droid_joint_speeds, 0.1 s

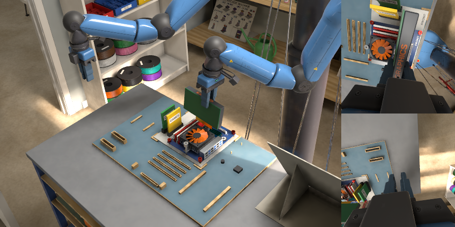R joints 28 47 66 0 -112 -29, 606 -500 262, 0 0 -100, 1 -100 0, 15. L joints -49 13 108 0 -114 -41, 369 -113 186, 9 -10 -99, -100 -1 -9, 24. Torso joints 816. Base. Camera 1231 686 1088, -51 -59 -63, -71 70 -9

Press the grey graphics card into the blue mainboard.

[0.00, 0.01, -0.04, 0.00, 0.02, 0.00, 0.84, -0.25, -0.17, -0.10, 0.02, 0.01, 0.29, 0.85, 0.000, 0.000, 0.000, 0.00]
